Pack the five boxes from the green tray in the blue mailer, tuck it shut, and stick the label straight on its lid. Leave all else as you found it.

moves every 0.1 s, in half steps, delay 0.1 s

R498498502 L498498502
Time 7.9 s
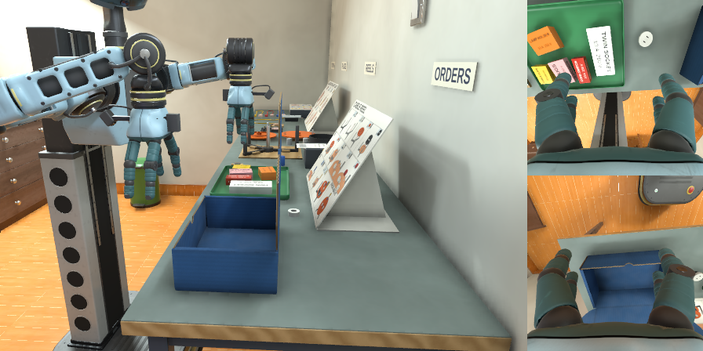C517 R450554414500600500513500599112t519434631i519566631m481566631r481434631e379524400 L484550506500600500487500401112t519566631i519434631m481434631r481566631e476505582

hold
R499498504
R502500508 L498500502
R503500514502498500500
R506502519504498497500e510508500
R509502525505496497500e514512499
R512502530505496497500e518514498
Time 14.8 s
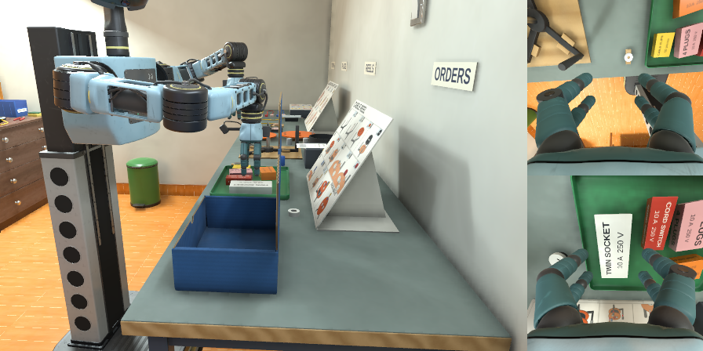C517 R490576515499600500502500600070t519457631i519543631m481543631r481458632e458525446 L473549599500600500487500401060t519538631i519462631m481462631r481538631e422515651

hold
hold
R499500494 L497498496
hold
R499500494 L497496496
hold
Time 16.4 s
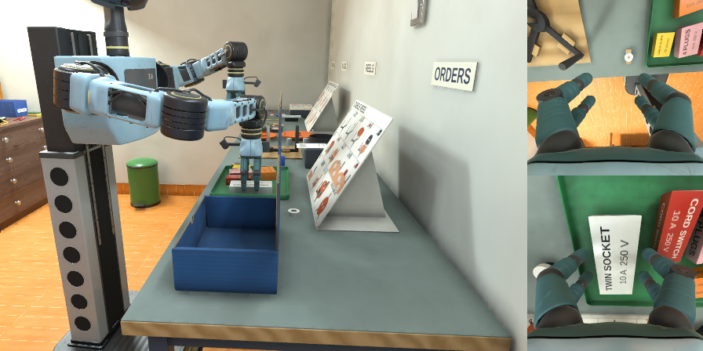C517 R490588515499600500502500600070t519457631i519543631m481543631r481458632e457529446 L473548599500600500487500401060t519538631i519462631m481462631r481538631e422515651

hold
Rt500505500i500495500m500495500r500504500
hold
R498500498t500505500i500495500m500495500
Rt500505500i500495500m500495500r500504500
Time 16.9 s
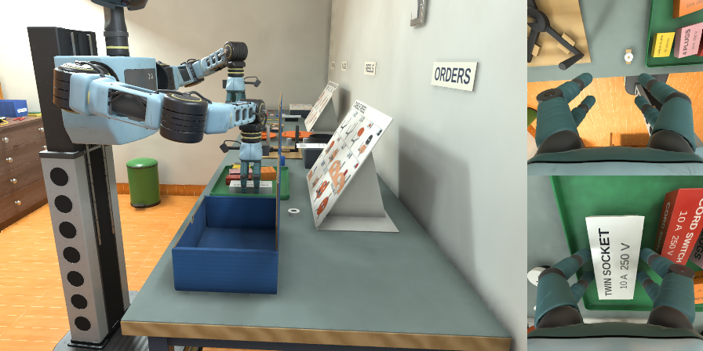C517 R490590515500600500502500600062t519461631i519540631m481540631r481461632e457530446 L473548599500600500487500401060t519538631i519462631m481462631r481538631e422515651

Rt500505500i500495500m500495500r500504500
R498500498t500505500i500495500m500495500r500504500
Rt500500499i500499500m500499500r500505500
hold
Rt500503500i500495500m500495500r500504499
Rt500508500i500489499m500489499r500509499
Rt500511499i500483497m500483497r500516497
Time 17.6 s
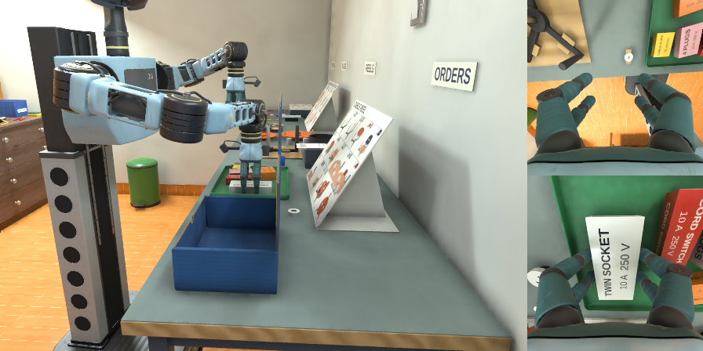C517 R490590515500600500502500600055t519465631i519536631m481536631r481465632e457530446 L473548599500600500487500401060t519538631i519462631m481462631r481538631e422515651

Rt500511498
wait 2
R498470498
R499444494
R495426468
R493428436
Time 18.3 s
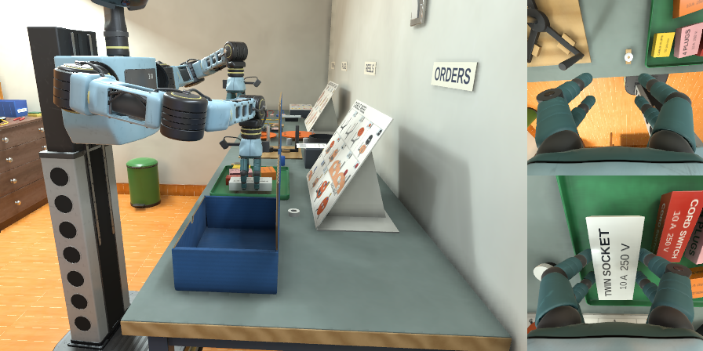C517 R490586514500600500502500600052t519466631i519535631m481535631r481466631e457529445 L473548599500600500487500401060t519538631i519462631m481462631r481538631e422515651

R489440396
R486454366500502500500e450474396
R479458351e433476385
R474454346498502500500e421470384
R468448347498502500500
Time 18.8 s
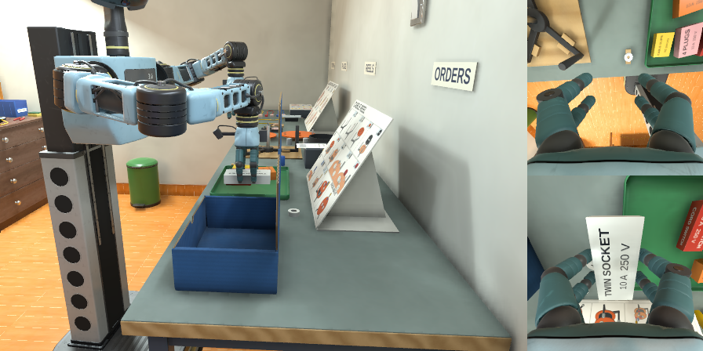C517 R488575493500600500503500600052t519466631i519535631m481535631r481466631e450524430 L473548599500600500487500401060t519538631i519462631m481462631r481538631e422515651

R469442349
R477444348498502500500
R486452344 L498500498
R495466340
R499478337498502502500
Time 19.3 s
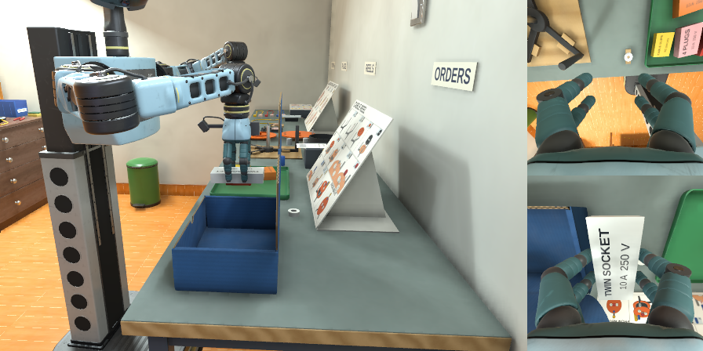C517 R484565464501600500504500600052t519466631i519535631m481534631r481466631e433519411 L473548599500600500487500401060t519538631i519462631m481462631r481538631e422515651

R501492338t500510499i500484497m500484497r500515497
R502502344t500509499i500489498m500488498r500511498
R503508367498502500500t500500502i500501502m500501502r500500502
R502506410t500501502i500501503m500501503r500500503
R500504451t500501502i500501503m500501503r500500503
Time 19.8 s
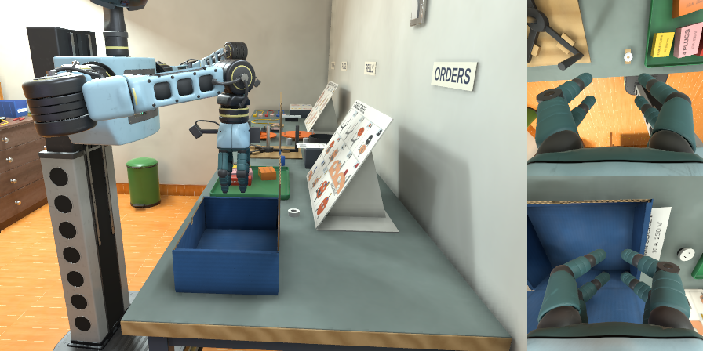C517 R485564436500600500505500600022t519479630i519517629m481517629r481483629e417519402 L473548598500600500487500401060t519538631i519462631m481462631r481538631e422515651

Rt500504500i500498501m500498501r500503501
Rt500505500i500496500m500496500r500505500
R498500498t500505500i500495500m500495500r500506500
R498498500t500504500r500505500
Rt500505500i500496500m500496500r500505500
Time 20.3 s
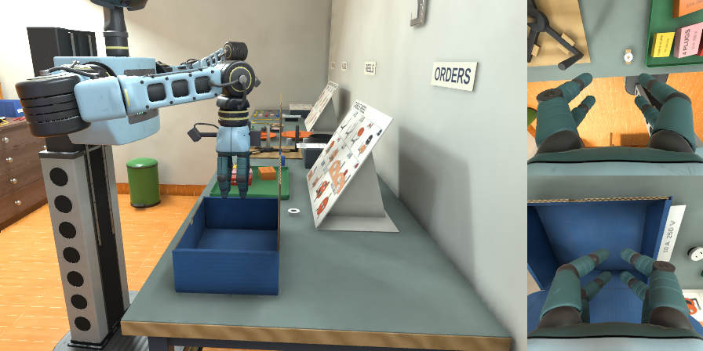C517 R485565432500600499505501600012t519486631i519514631m481513631r481488631e415519402 L473548598500600500487500401060t519538631i519462631m481462631r481538631e422515651

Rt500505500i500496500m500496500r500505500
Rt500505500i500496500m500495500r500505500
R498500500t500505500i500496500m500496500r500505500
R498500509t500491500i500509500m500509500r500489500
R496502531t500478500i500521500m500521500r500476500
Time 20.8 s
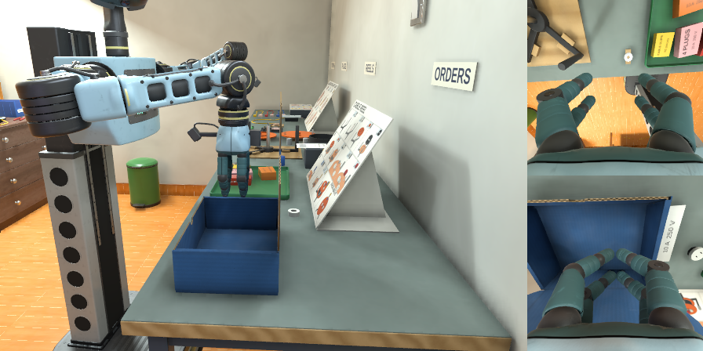C517 R485564432500600499505501600001t519492631i519509631m481509631r481494631e415519402 L473548598500600500487500401060t519538631i519462631m481462631r481538631e422515651

R496502560t500480500m500520500
R494502587
R493502606502498500500
R493502614
R493506614
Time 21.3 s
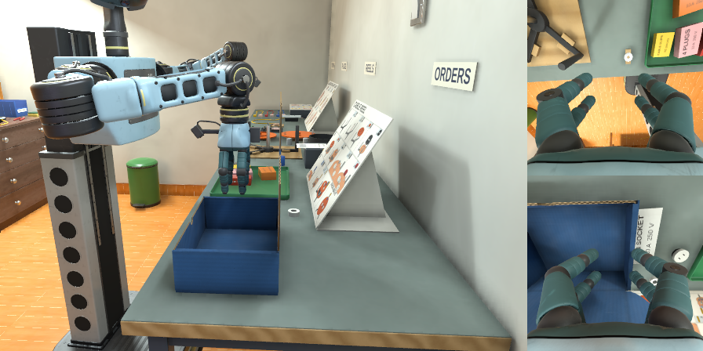C517 R484565445500600499505501600043t519470631i519530631m481529631r481470631e420520403 L473548598500600500487500401060t519538631i519462631m481462631r481538631e422515651

R492516610
R492532602e554510532
R494552581
R496568558
R497578535
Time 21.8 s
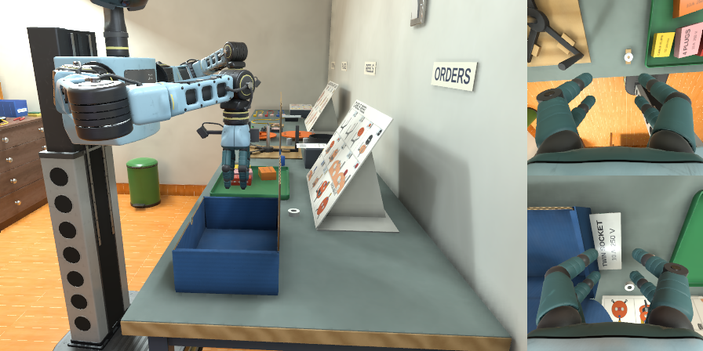C517 R483570465500600499504501600044t519470631i519530631m481530631r481470631e430522409 L473549599500600500487500401060t519538631i519462631m481462631r481538631e422515651

R498580521
R498570511
R497556507
R496544503
R498532502
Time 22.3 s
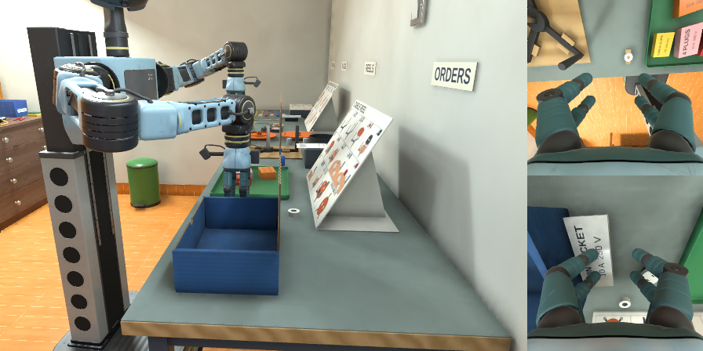C517 R483584469500600500504500600044t519470631i519530631m481530631r481470631e433527411 L473548599500600500487500401060t519538631i519462631m481462631r481538631e422515651

R498520500
R496510503
R495508513
R493508524
R488506533
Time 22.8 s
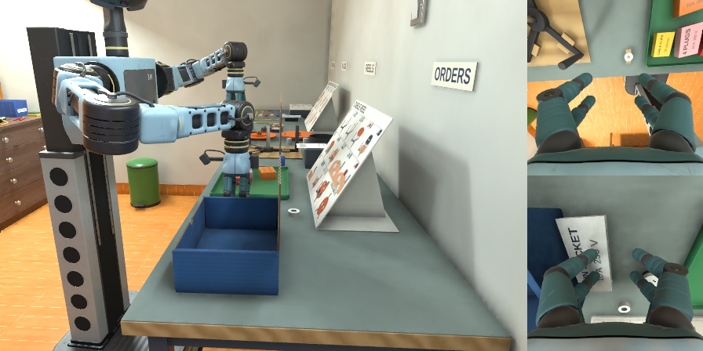C517 R483587469500600499504501600045t519469631i519530631m481530631r481468631e433528412 L473548599500600500487500401060t519538631i519462631m481462631r481538631e422515651

R487506537i500498500m500497500r500504500
R486506540t500506499i500492499m500492499r500510499
R486506540t500510498i500487497m500486497r500515497
R486506540t500510498i500487497m500488497r500516497
R489500535t500505499i500493498m500494498r500511498
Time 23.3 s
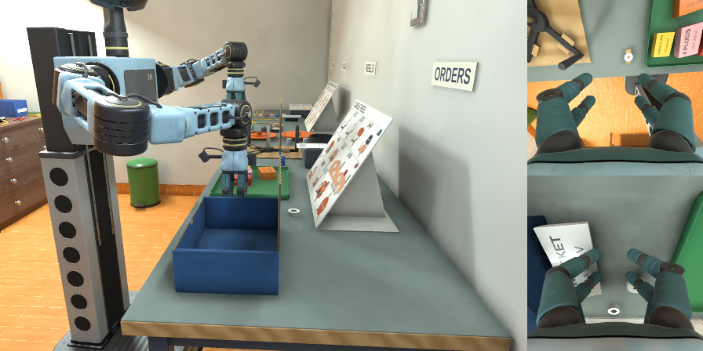C517 R481587477500600499504501600030t519475630i519522629m481521630r481476630e436529415 L473549599500600500487500401060t519538631i519462631m481462631r481538631e422515651

R490480522t500496501i500505501m500506501r500497501
R493468507502498500500t500485502i500519503m500519503r500482503
R494468483t500480501i500524502m500524502r500476502
R496476462500496500500t500485501i500519501m500519501
R497486447500494500500t500492500e470482472
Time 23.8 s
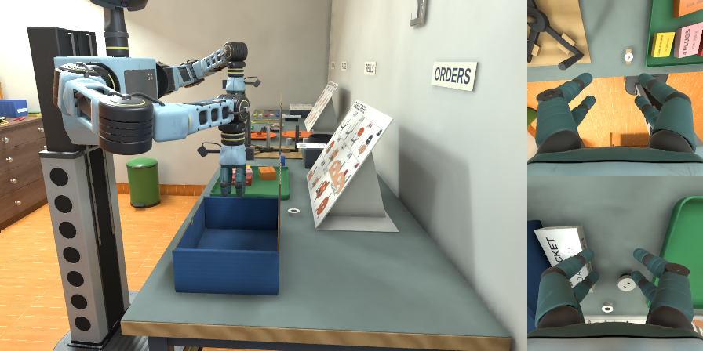C517 R480584479500600500504500600058t519462631i519535631m481536631r481464631e438529416 L473548599500600500487500401060t519538631i519462631m481462631r481538631e422515651

R497492446
R496496462500496500500
R497498478
hold
hold
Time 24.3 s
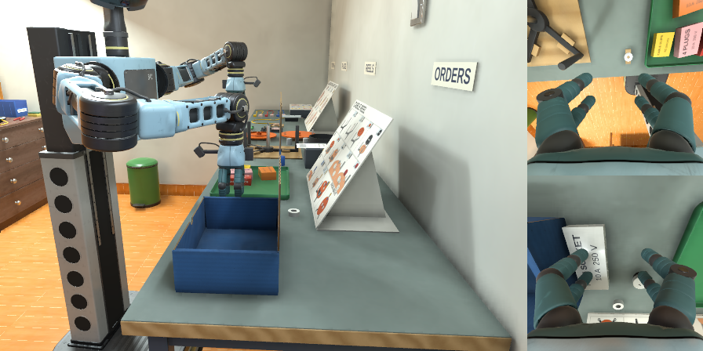C517 R480582471500600500501500600069t519457631i519542631m481543631r481458631e432527411 L473548599500600500487500401060t519538631i519462631m481462631r481538631e422515651

hold
R502512500
R506526499
R506534499
R504532499
R502522500
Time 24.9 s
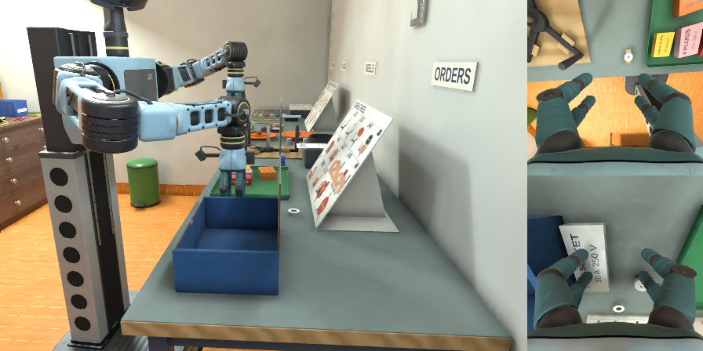C517 R481586471500600500501500600069t519457631i519542631m481543631r481458631e433528412 L473548599500600500487500401060t519538631i519462631m481462631r481538631e422515651

hold
hold
hold
hold
R497508507t500502501r500500501
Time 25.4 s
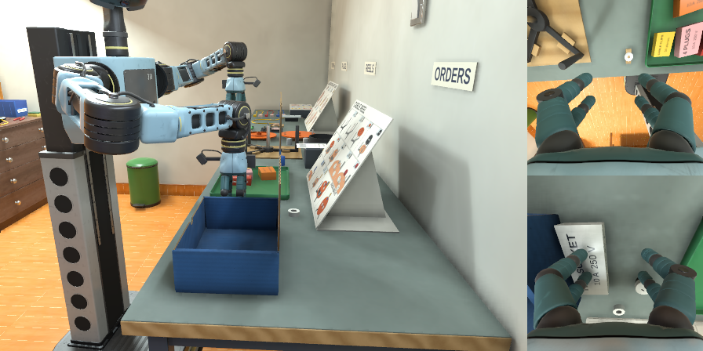C517 R481587471500600499501501600070t519456631i519542631m481543631r481457631e433528412 L473549599500600500487500401060t519538631i519462631m481462631r481538631e422515651

R495508515
R493508524
R492508528
R493508524i500496500m500495500r500507500
Rt500509500i500489500m500489500r500513500
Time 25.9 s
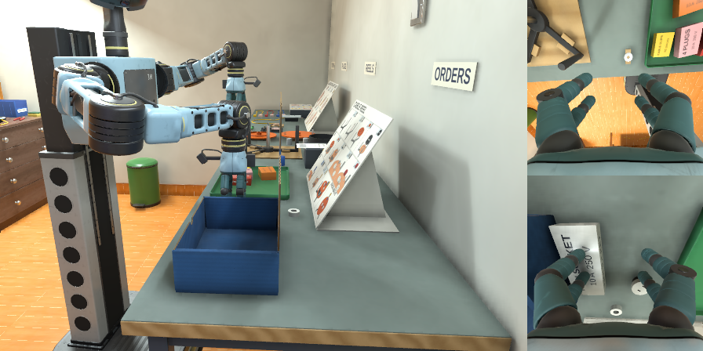C517 R481587474500600498501502600073t519453631i519542631m481543631r481453631e436529414 L473548598500600500487500401060t519538631i519462631m481462631r481538631e422515651

Rt500513500i500484499m500484499r500519499
Rt500513500r500518499
Rt500509500i500497500m500497500r500512500
Rt500504500i500504500m500504500r500503500
R498506502t500502500i500507501m500507501r500499501
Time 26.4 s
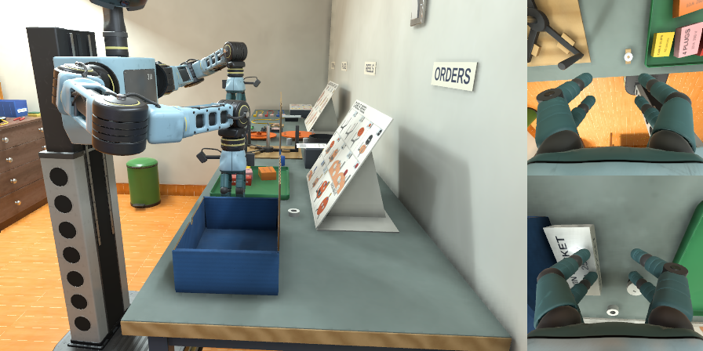C517 R481587475500600498501502600052t519460631i519528630m481528630r481466630e436529414 L473548599500600500487500401060t519538631i519462631m481462631r481538631e422515651

R504498497t500500501i500507501m500508501r500497501
R512490489t500498501i500509501m500509501r500493501
R530490479504502499500t500496500i500510500m500510500r500491500
R545494470502504500500t500495500i500508500r500492500
R544496464502506500500
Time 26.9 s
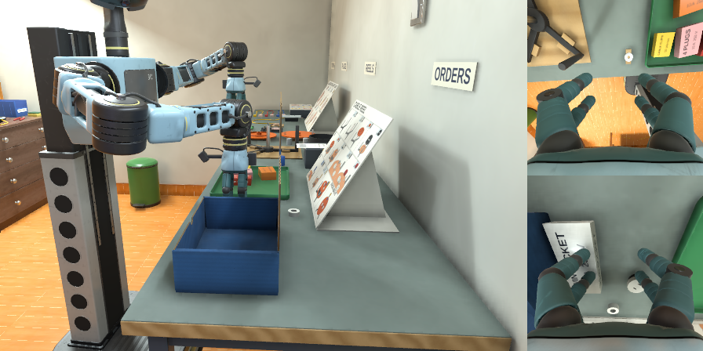C517 R483586474500600500501500600067t519458631i519541631m481541632r481459631e436529414 L473549599500600500487500401060t519538631i519462631m481462631r481538631e422515651

R535500462t500499500
R521500461
R508500460m500501500
R502500461
R498498460
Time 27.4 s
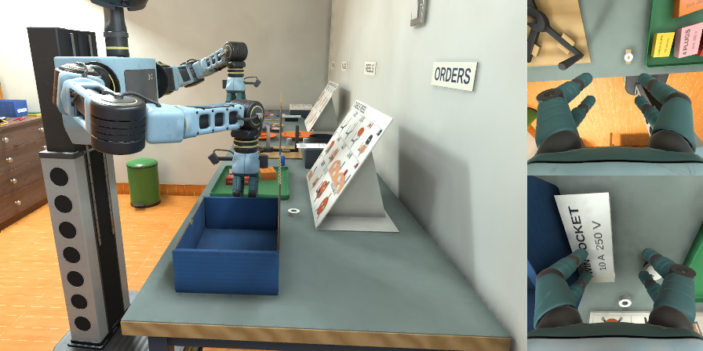C517 R489586468500600500503500600072t519456631i519544631m481544631r481456631e435528413 L473548599500600500487500401060t519538631i519462631m481462631r481538631e422515651

R498500460
R496500462
R488500474500498500500
R481500488500496500500r500499500
R476500501500494500500
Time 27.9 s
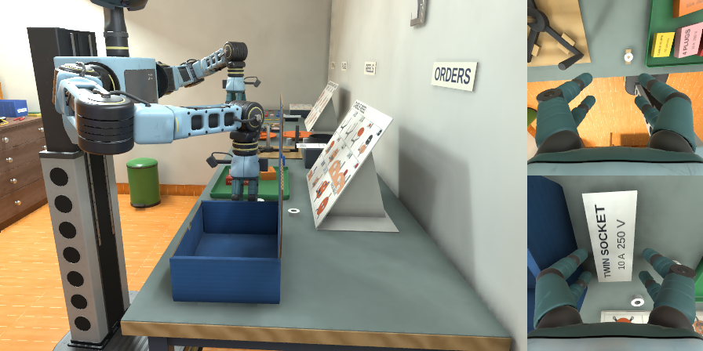C517 R488586460500600500503500600072t519456631i519544631m481544631r481456631e430528410 L473548599500600500487500401060t519538631i519462631m481462631r481538631e422515651

R475500505500494500500
hold
R488500502
hold
hold
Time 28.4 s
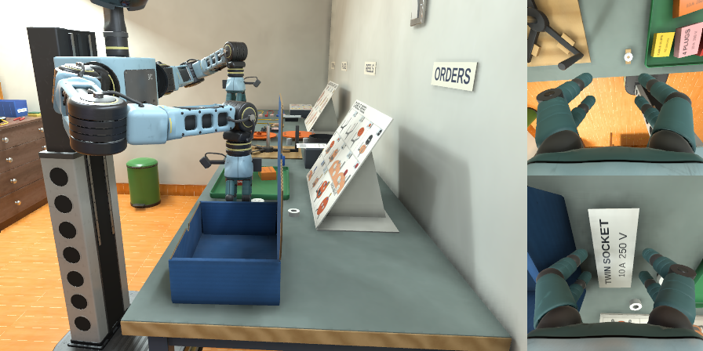C517 R485586461500600500500500600072t519456631i519544631m481544631r481455631e429528409 L473548599500600500487500401060t519538631i519462631m481462631r481538631e422515651

hold
R498498500
hold
hold
R498498502
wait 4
R496512501
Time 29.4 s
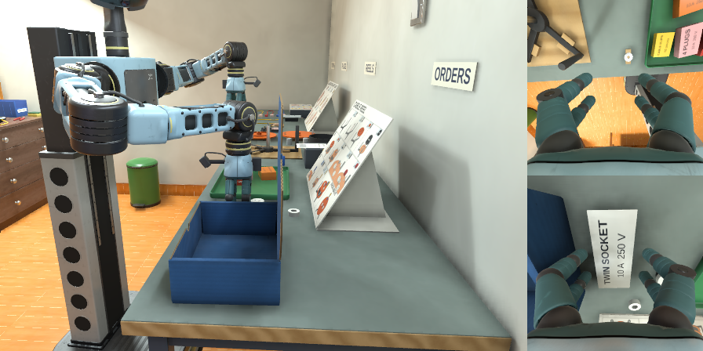C517 R485586461500600500500500600072t519456631i519544631m481544631r481455631e429528409 L473548599500600500487500401060t519538631i519462631m481462631r481538631e422515651

R494524501
R494532499e500506502
R494534499t500504500i500496500m500496500r500505500e500506502
R494526499e500500500
Rt500505500m500496500r500505500e500500500
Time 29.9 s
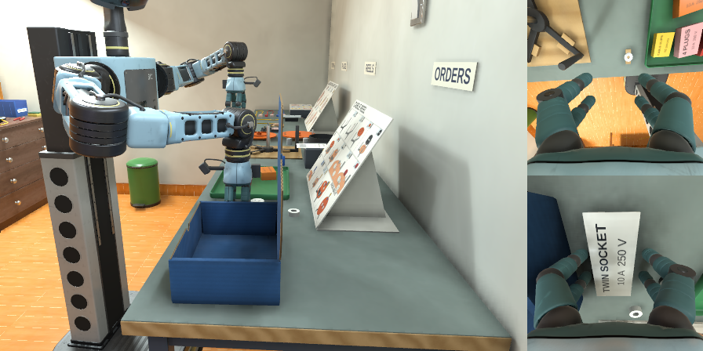C517 R484591461500600500500500600067t519459631i519542631m481542631r481458631e429529409 L473548599500600500487500401060t519538631i519462631m481462631r481538631e422515651

Rt500505500i500496500m500496500r500505500
Rt500505500i500496500m500495500r500505500
Rt500505500i500496500r500505500
Rt500505500i500495500m500495500r500505500
Rt500505500i500495500m500495500r500505500
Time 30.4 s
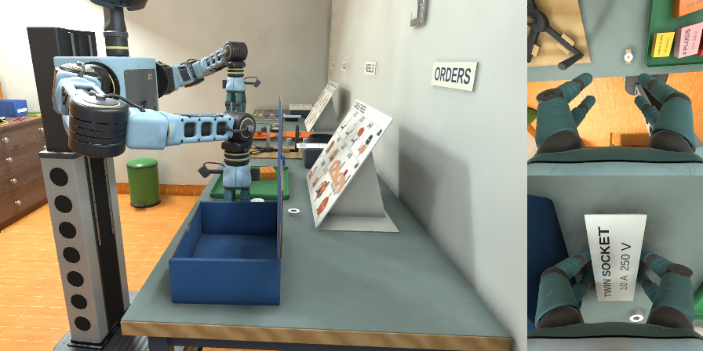C517 R484592461500600500500500600055t519466631i519537632m481536631r481465631e429529409 L473548599500600500487500401060t519538631i519462631m481462631r481538631e422515651

Rt500501500i500499500m500499500r500501500
R498496500t500505499i500492499m500492499r500508499
R498474500t500510498i500484497m500485497r500515497
R498448500t500513497i500480496m500480496r500520496
R498418502
R498400500
R496388493t500511498r500518496
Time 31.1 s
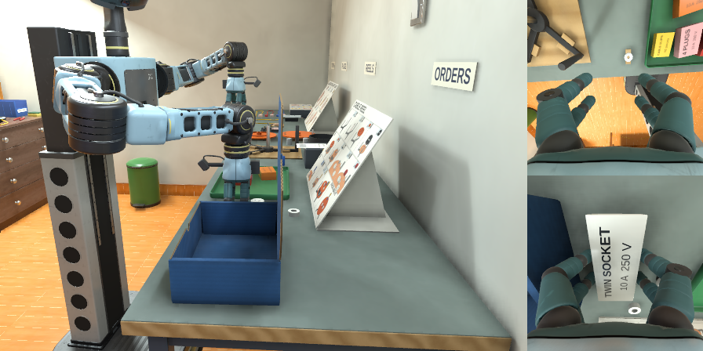C517 R484586461500600500500500600052t519467631i519535631m481535631r481467631e428527409 L473548599500600500487500401060t519538631i519462631m481462631r481538631e422515651

R493386477500500500500
R491394445
R488410411502502500500
R491436379
R497464360
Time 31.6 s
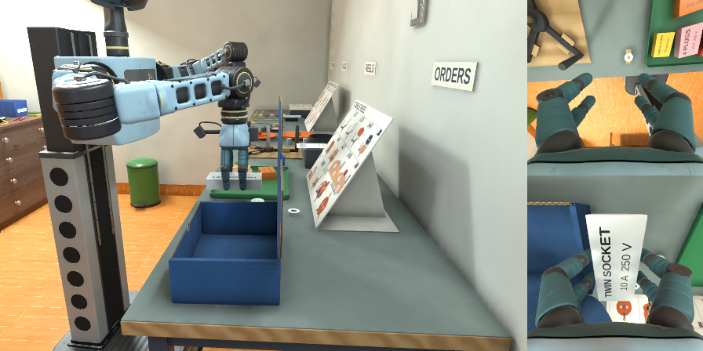C517 R483566455501600500500500600052t519467631i519535631m481535631r481467631e425520406 L473549599500600500487500401060t519538631i519462631m481462631r481538631e422515651

R506488354
R509506357498502500500
R507516378496502501500
R504522403
R502518438
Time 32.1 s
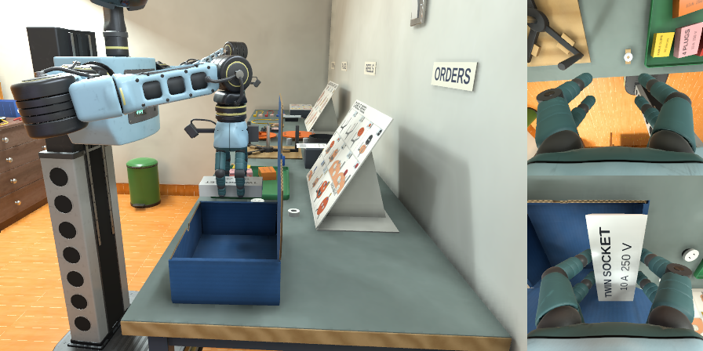C517 R484563429500600502501498600052t519467631i519535631m481535631r481467631e413519401 L473548598500600500487500401060t519538631i519462631m481462631r481538631e422515651

hold
hold
hold
hold
hold
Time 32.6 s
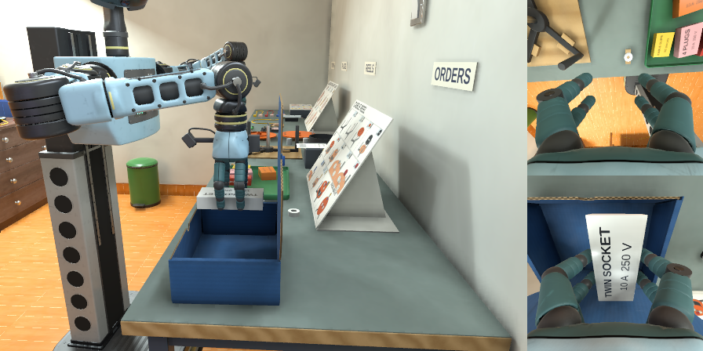C517 R485565421500600500501500600052t519467631i519535631m481535631r481467631e411520400 L473548598500600500487500401060t519538631i519462631m481462631r481538631e422515651

R500526502
R501554504e504506501
R503584505e502514502
R504598507e507516503
R503600505
R501594506
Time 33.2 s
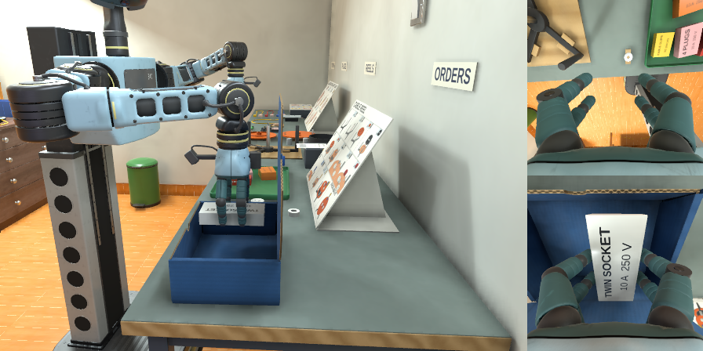C517 R485575422500600500502500600052t519467631i519535631m481535631r481467631e412521401 L473548598500600500487500401060t519538631i519462631m481462631r481538631e422515651

R501576504500498498500
R498560502t500508499i500485498m500486498r500513498
R498538500t500503500i500495500m500495500r500504500
Rt500499500i500501500m500501500r500499500
R498508500500500500500t500497500i500503500m500503500r500497500
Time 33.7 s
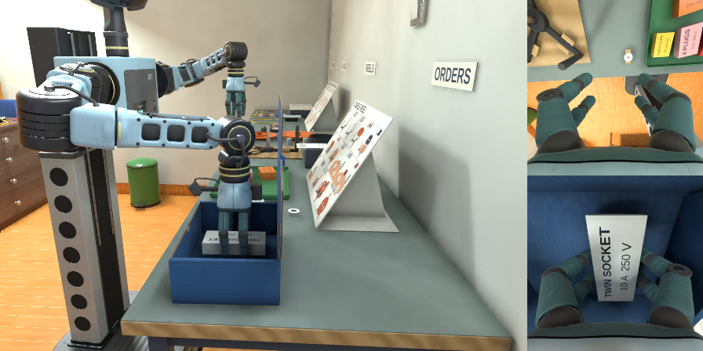C517 R486590423500600500501500600053t519467631i519536631m481535631r481466631e413525401 L473548598500600500487500401060t519538631i519462631m481462631r481538631e422515651

Rt500495500i500505500m500505500r500495500
Rt500492500i500507500m500507500r500493500
R498498500t500494500i500504500m500504500
Rt500497500i500501500m500501500r500497500
hold
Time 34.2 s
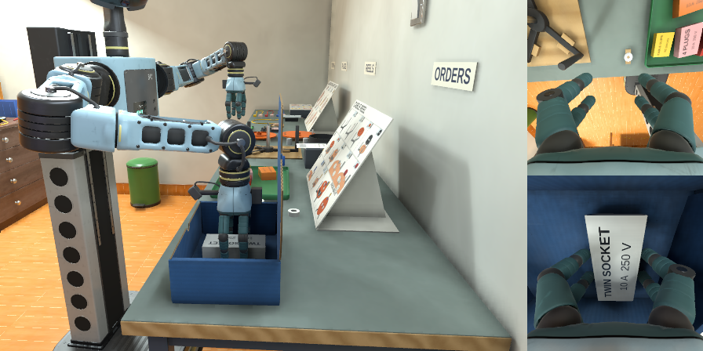C517 R486591423500600500501500600067t519459631i519542631m481542631r481460631e413525401 L473548598500600500487500401060t519538631i519462631m481462631r481538631e422515651

hold
R498468500t500491500i500508500m500509500r500491500 L498500502
R498436500500498500500
R499396506500488500500
R500372518500476500500 L498500502
R500378559500458500500
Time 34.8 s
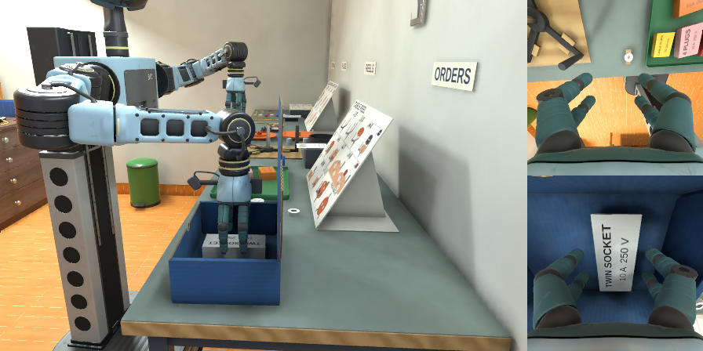C517 R486582423500600500498500600083t519450631i519549631m481550631r481451631e412522401 L473549599500600500487500401060t519538631i519462631m481462631r481538631e422515651

R498398600500446500500r500499500e544478513
R494432640500436500500e557484521
R493458661500432500500
R488478670500430502500
R489490674500432502500
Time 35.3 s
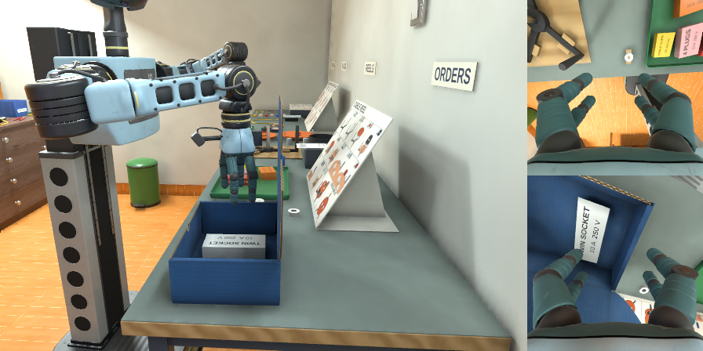C517 R486566441501600500466501594084t519450631i519550631m481551631r481450631e419520403 L473549599500600500487500401060t519538631i519462631m481462631r481538631e422515651

R487498674500432502500
R487502674502432500500e598502570
R487506674502432500500
R489510674502432500500
R487514674502430500500
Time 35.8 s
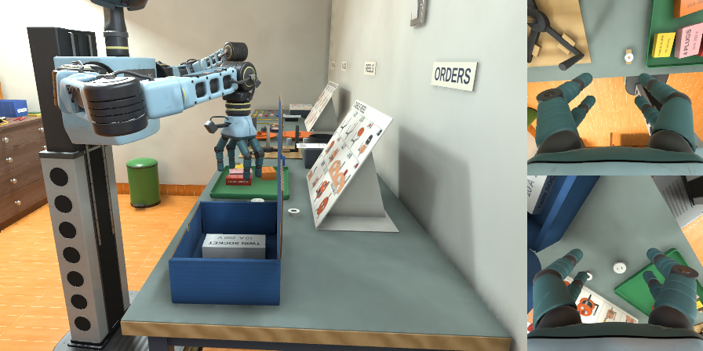C517 R484565474500600499428501570084t519450631i519550631m481551631r481450631e438520414 L474549599500600500487500401060t519538631i519462631m481462631r481538631e422515651

R489516674502430500500
R487518674502432500500
R487520674502432500500
R487524674502432500500e558506641
R487526672502432500500e545506648
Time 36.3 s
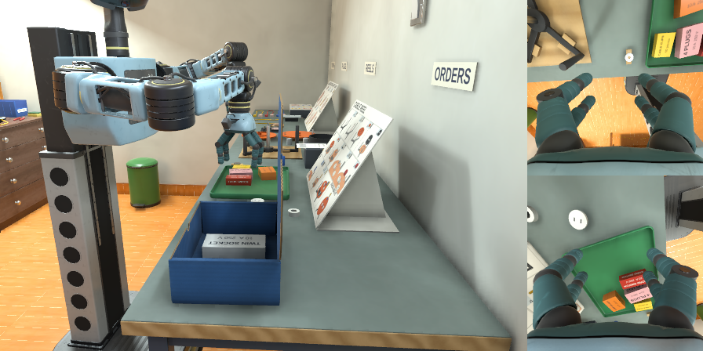C517 R482568507500600499405500531084t519450631i519550631m481551631r481450631e455522437 L474549599500600500487500401060t519538631i519462631m481462631r481538631e422515651

R486528670502436500500e533502650 Le502500500
R487530662502444500500
R488526641504460499500
R491520612504476497500
R492514571
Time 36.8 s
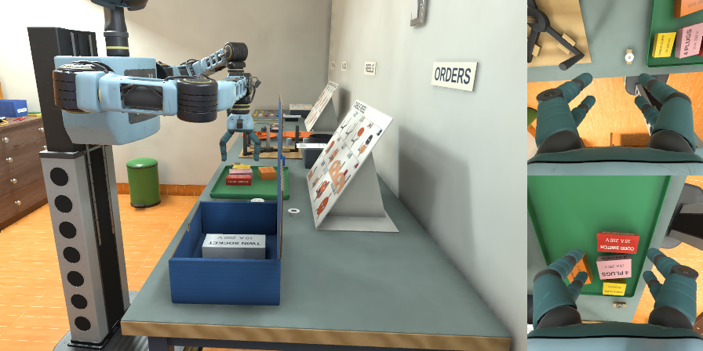C517 R480573539499600498400499491084t519450631i519550631m481551631r481450631e461523466 L474549599500600500487500401060t519538631i519462631m481462631r481538631e422515651

R496508538
hold
R499500504502500500500
hold
hold
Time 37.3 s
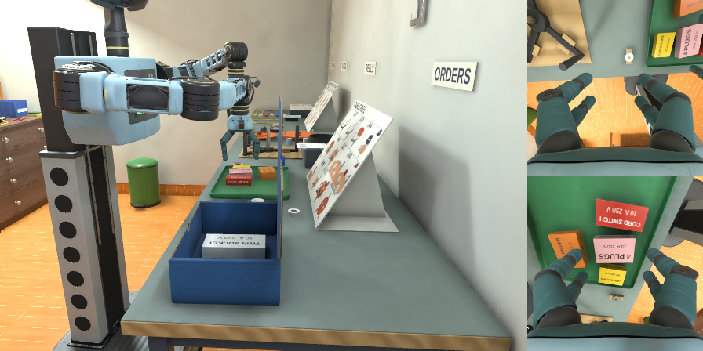C517 R480575548500600500401500486084t519450631i519550631m481551631r481450631e461523474 L474549599500600500487500401060t519538631i519462631m481462631r481538631e422515651

R498520498
R497540496
R497558496
R498564498
R496562499
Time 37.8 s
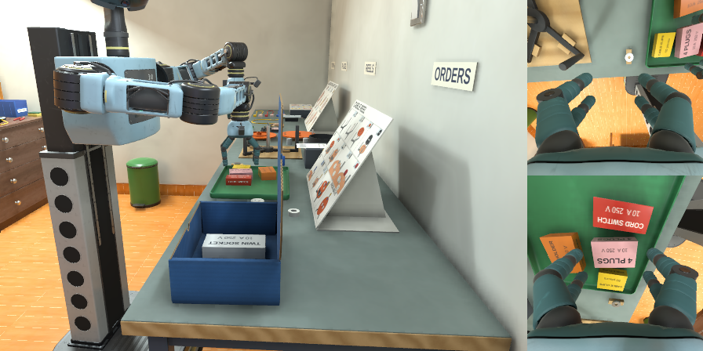C517 R480581548500600500401500486084t519450631i519550631m481551631r481450631e461526474 L473549599500600500487500401060t519538631i519462631m481462631r481538631e422515651

R498556498
R498538498
hold
R498508498
Rt500505500i500496500m500496500r500504500
